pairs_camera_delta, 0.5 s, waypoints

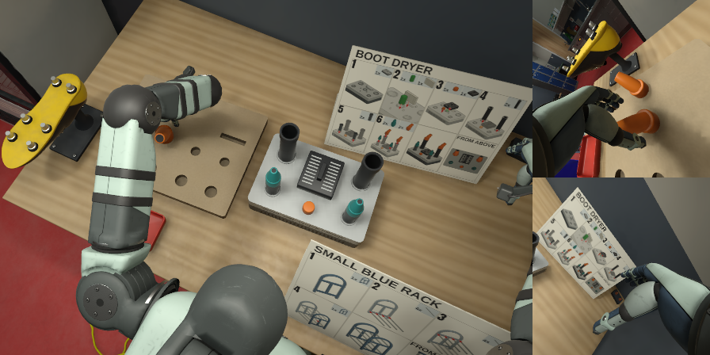R 445 -5 807, -1 35 94, 24 -91 34, 81, tips 13 -10 103, 18 89 104, 3 90 105, -11 90 102. L -272 -136 1141, 0 35 94, 100 -5 2, 68, tips 13 1 105, 17 -79 105, 4 -80 105, -10 -79 102. Base. Camera 1124, 1 -35 -94

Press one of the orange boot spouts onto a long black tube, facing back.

R: position x=+0 y=+0 z=+0 | L: position x=-1 y=+13 z=+40 rotation rx=+0.3 ry=-0.2 rz=-0.4 grip=-39 thumb thumb_x=+0 thumb_y=-21 thumb_z=+0 index index_x=+0 index_y=+20 index_z=+0 middle middle_x=+0 middle_y=+22 middle_z=+0 ring ring_x=+0 ring_y=+21 ring_z=+0 | base forward=+0 left=+0 turn_left=+0.0
